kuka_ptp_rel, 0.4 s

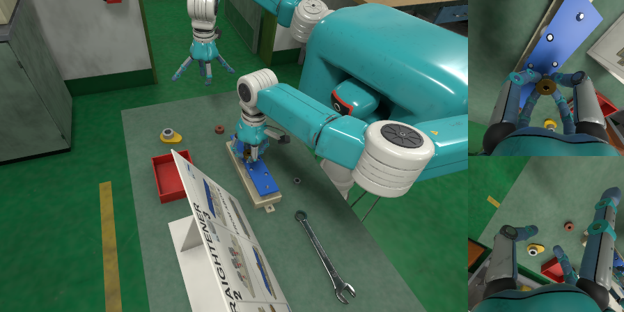R joints 79 96 -69 126 103 -85 -28, 357 -377 158, 0 -1 -100, 25 97 -1, 38, tips 0 -26 123, 92 0 112, 0 26 123, -96 0 109. L joints 99 11 -79 81 -85 84 156, 391 -85 92, 0 0 -100, 38 92 0, 24, tips 0 19 122, 19 0 122, 0 -19 122, -19 0 122. Torso joints 381. Base. Camera 724 286 640, -40 -53 -75, -83 56 5

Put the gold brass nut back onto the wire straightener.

R: GRIP(38.3)
L: PTP_REL {A1 -0.71, A2 -0.51, A3 -0.72, A4 -0.15, A5 -0.63, A6 -0.75, A7 0.64}
L: GRIP(9.7)
